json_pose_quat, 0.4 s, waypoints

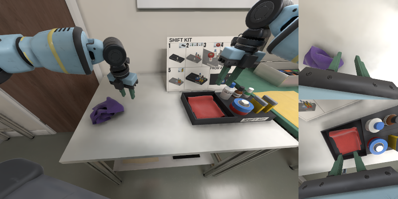R 630 -189 165, -8 7 -99, 25 -96 -9, 32. L 558 208 74, 14 -3 -99, -12 -99 1, 40. Base. Head 14 43. Camera 227 20 387, 71 18 -68, 24 -97 0
{"right": {"position": [0.630, -0.189, 0.165], "rotation": [0.040, -0.990, -0.128, 0.033], "gripper": 0.032}, "left": {"position": [0.558, 0.208, 0.074], "rotation": [0.008, 0.996, -0.061, 0.069], "gripper": 0.040}, "base": [0.000, 0.000, 0.000], "head": [0.244, 0.751]}

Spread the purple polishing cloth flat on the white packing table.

{"right": {"position": [0.610, -0.186, 0.185], "rotation": [0.073, -0.976, 0.200, 0.042]}, "left": {"position": [0.519, 0.318, 0.070], "rotation": [0.001, 0.987, 0.156, 0.023]}}
